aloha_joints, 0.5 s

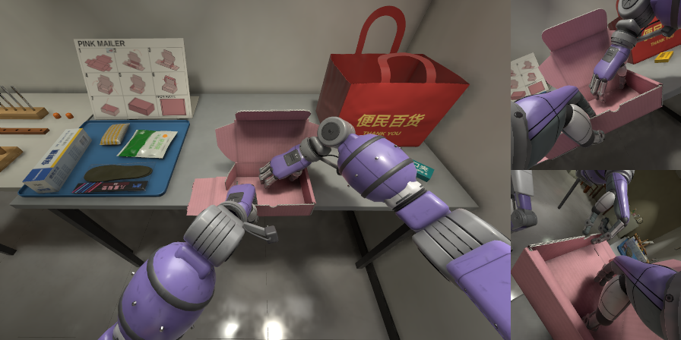R joints 73 27 -44 78 81 -75 -85, 554 -75 784, 27 10 -96, -30 95 1, 70, tips 15 4 125, 21 89 125, 4 89 125, -12 90 121. L joints 34 13 -39 128 -9 -80 47, 438 1 808, 16 -24 -96, -99 -2 -17, 7, tips 15 -31 124, 15 -62 126, 6 -43 74, -10 -40 66. Torso joints 388. Base. Head 0 49. Camera 178 0 1264, 66 0 -75, 0 -100 0
[0.598, 0.231, -0.678, 2.226, -0.154, -1.389, 0.819, 0.07, 0.015, -0.031, 0.124, 0.015, -0.062, 0.126, 0.006, -0.043, 0.074, -0.010, -0.040, 0.066, 1.281, 0.474, -0.765, 1.353, 1.406, -1.306, -1.483, 0.73, 0.015, 0.004, 0.125, 0.021, 0.089, 0.125, 0.004, 0.089, 0.125, -0.012, 0.090, 0.121, 0.388, 0.000, 0.000, 0.000, -0.001, 0.849]

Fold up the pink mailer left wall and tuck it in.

[0.599, 0.231, -0.678, 2.227, -0.154, -1.390, 0.819, 0.07, 0.015, -0.030, 0.124, 0.015, -0.062, 0.125, 0.006, -0.043, 0.074, -0.010, -0.041, 0.066, 1.265, 0.503, -0.778, 1.425, 1.347, -1.279, -1.061, 0.73, 0.015, 0.004, 0.125, 0.021, 0.090, 0.125, 0.004, 0.089, 0.125, -0.012, 0.090, 0.121, 0.388, 0.000, 0.000, 0.000, -0.002, 0.849]
